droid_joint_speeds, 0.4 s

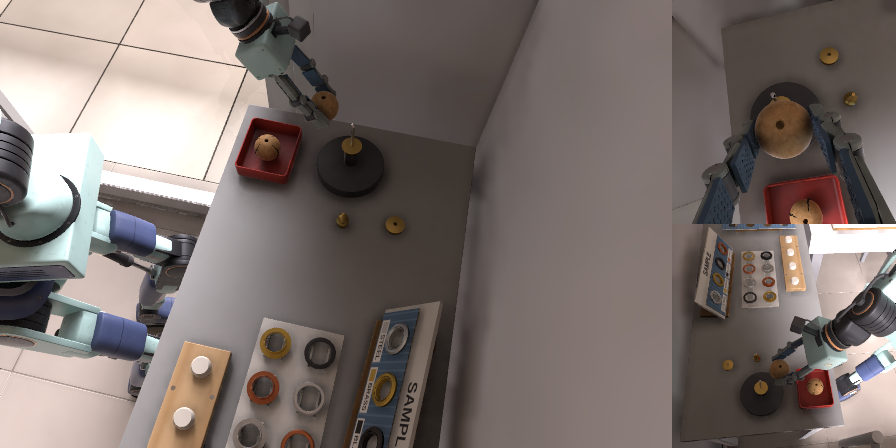R joints -4 9 23 116 -43 37 -110, 539 131 207, 54 -14 -83, -23 -97 1, 52. Torso joints 331. Camera 512 -493 952, 5 46 -89, 100 -6 2

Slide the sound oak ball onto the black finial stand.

[-0.02, 0.02, 0.01, -0.01, -0.01, 0.00, 0.01, 0.67, 0.000]
